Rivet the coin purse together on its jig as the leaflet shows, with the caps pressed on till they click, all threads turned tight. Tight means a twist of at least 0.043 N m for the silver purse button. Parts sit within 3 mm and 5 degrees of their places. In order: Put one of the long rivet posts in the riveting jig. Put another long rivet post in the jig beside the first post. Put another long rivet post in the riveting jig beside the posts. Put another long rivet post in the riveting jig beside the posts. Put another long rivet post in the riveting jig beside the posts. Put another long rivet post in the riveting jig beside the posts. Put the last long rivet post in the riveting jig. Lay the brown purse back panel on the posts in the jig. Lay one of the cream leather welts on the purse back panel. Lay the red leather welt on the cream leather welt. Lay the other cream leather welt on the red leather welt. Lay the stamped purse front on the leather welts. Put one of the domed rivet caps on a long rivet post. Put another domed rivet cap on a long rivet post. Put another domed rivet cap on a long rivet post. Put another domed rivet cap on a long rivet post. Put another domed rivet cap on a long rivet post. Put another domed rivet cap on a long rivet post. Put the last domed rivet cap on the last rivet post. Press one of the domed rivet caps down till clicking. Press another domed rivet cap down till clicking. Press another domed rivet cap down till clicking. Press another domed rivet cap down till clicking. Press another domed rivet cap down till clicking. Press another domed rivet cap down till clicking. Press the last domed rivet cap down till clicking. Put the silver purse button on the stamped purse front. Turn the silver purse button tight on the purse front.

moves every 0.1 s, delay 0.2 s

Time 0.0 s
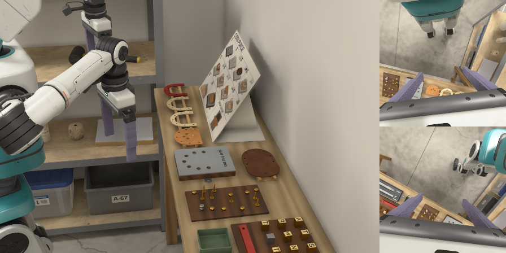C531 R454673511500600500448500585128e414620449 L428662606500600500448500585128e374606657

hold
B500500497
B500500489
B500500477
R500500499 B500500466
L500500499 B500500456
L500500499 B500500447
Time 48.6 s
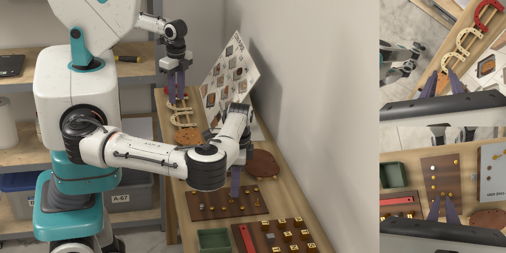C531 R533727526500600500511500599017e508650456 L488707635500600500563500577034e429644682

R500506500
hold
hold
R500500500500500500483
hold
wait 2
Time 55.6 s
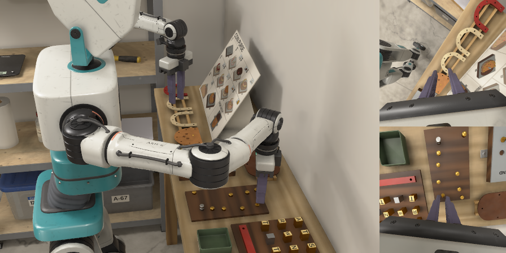C531 R552729522500600500511500599017e510651461 L488707635500600500563500577034e429644682

R500502500
hold
R500500501500500500483
hold
R500500500
hold
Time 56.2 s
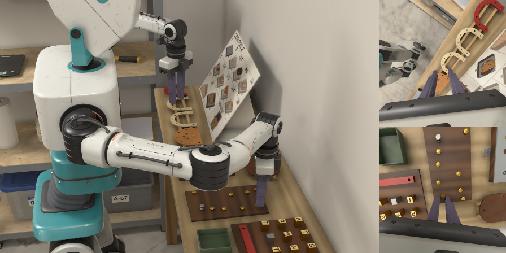C531 R551730522500600500511500599006e510652461 L488707635500600500563500577034e429644682

hold
hold
R500497500
R500491500
R498482502
R495474505
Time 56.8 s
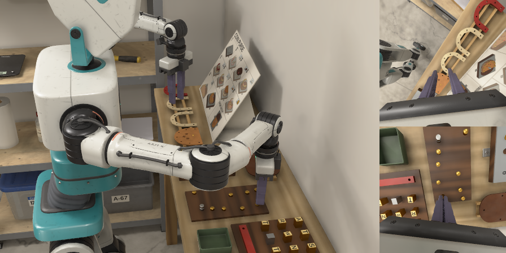C531 R552729522500600500511500599003e510652460 L488707635500600500563500577034e429644682

R488475514
R479484524
R472493532
R468498537e505493520
R466500539
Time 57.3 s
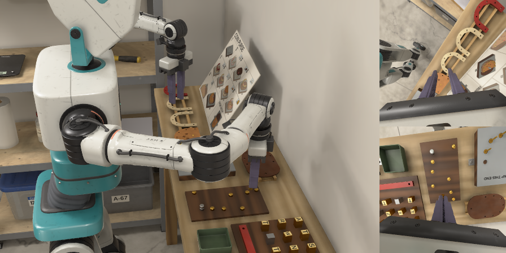C531 R543719532500600500511500599003e511647464 L488707635500600500563500577034e429644682

R465500539
R465500540
R466500539
R469502536
R474505530
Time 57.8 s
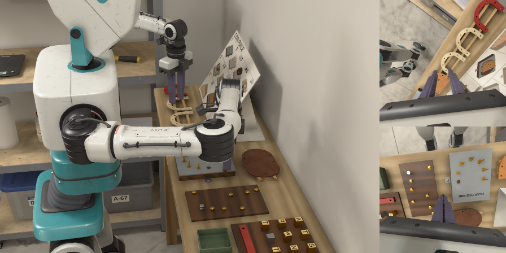C531 R525719554500600499511501599003e514645480 L488707635500600500563500577034e429643681

R482509520
R491514510
R497514504
R500508501
R500503500
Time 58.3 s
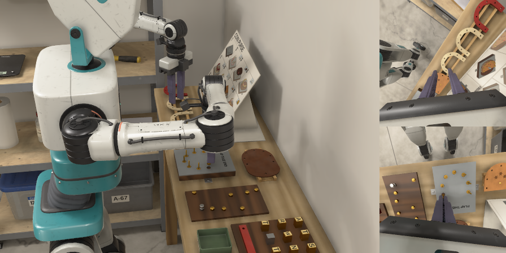C531 R517724564500600500511500599003e514648489 L488707635500600500563500577034e429644681

hold
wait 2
R500501500
R500503499
R500504499
R500504500
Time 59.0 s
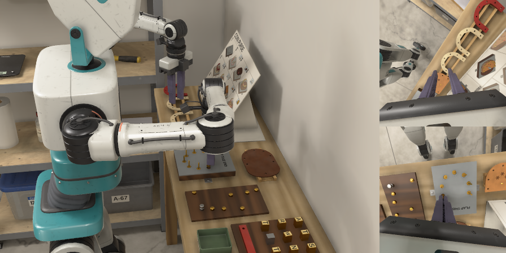C531 R517725564500600500511500599003e514649489 L488707635500600500563500577034e429644682

R500504500
R500504500
hold
hold
R500501500500500500514
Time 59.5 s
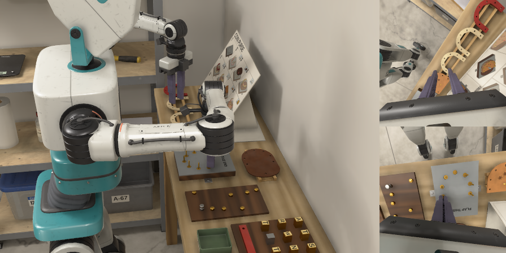C531 R517727563500600500511500599003e514650489 L488707635500600500563500577034e429643682

hold
hold
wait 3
R500496500
R500490500
R502485501
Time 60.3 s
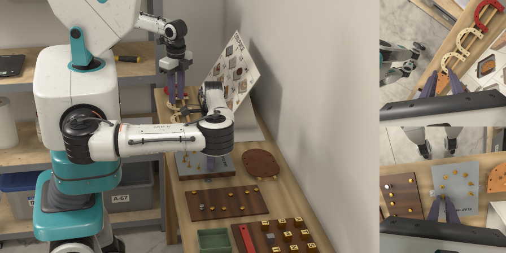C531 R517727563500600500511500599017e514649489 L488707635500600500563500577034e429644682

R505483501500501500500
R507487502500505500509
R509493502500509500500
R512498503500513500521
R517500505500517500500
